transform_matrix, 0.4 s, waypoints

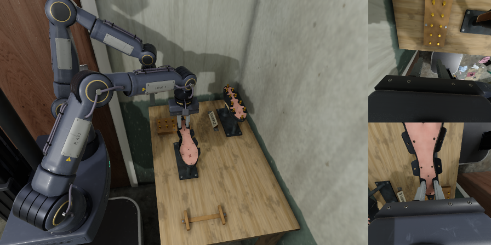R 496 122 167, 0 0 -100, -100 0 0, 20. L 381 292 172, 0 0 -100, 0 -100 0, 35. Base. Camera 379 -559 869, 12 70 -71, 99 -16 1
right matrix: 0.001 -1.000 0.002 0.496 -1.000 -0.001 0.000 0.122 0.000 -0.002 -1.000 0.167; gripper: 0.020
left matrix: 1.000 0.000 0.000 0.381 0.000 -1.000 -0.004 0.292 0.000 0.004 -1.000 0.172; gripper: 0.035
base: 0.000 0.000 0.000

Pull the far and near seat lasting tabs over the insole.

right matrix: 0.001 -1.000 0.001 0.496 -1.000 -0.001 0.000 0.121 0.000 -0.001 -1.000 0.162; gripper: 0.060
left matrix: 1.000 0.000 -0.001 0.382 0.000 -1.000 -0.004 0.292 -0.001 0.004 -1.000 0.171
